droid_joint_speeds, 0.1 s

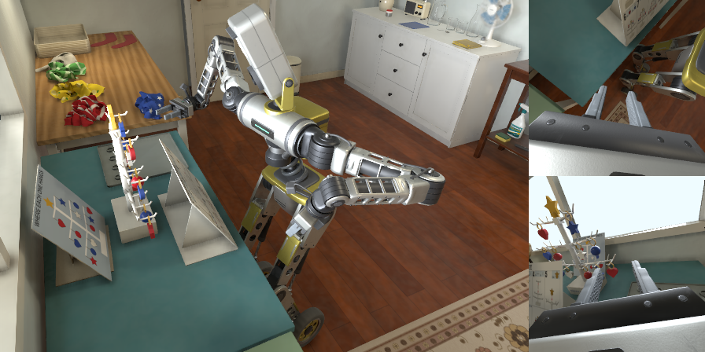R joints 41 125 -117 102 -116 -80 20, 200 -565 261, 99 11 0, 11 -99 1, 52. L joints 94 112 -82 133 -57 84 130, 244 316 278, 8 -49 -87, -96 -26 6, 36. Torso joints 376. Base. Camera 833 878 1026, -52 -62 -58, -78 63 2

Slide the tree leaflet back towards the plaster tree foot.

done
